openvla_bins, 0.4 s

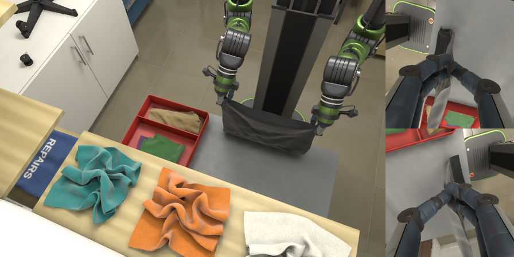R 116 -104 1036, 11 40 91, 51 -81 30, 0, tips 0 -6 146, 12 3 148, -12 4 148. L 413 -4 970, 11 40 91, -21 90 -37, 0, tips 0 5 147, 12 -5 148, -12 -5 148. Base. Camera 1183, -8 -48 -88

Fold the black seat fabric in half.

128 129 128 128 128 128 0 128 128 128 128 128 128 128 128 128 128 129 128 128 128 128 0 128 128 128 128 128 128 128 128 128 128 128 128
